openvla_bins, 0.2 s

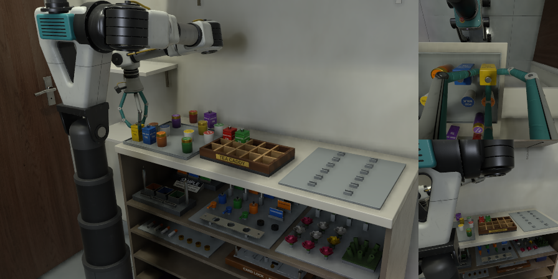R -297 -59 1676, 5 93 36, -42 -30 86, 44, tips 0 -30 199, 25 15 199, -23 13 198. Base. Camera 604, -4 -93 -36

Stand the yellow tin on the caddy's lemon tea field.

128 128 128 128 128 128 41 128 129 128 128 128 128 128 128 128 128 128 128
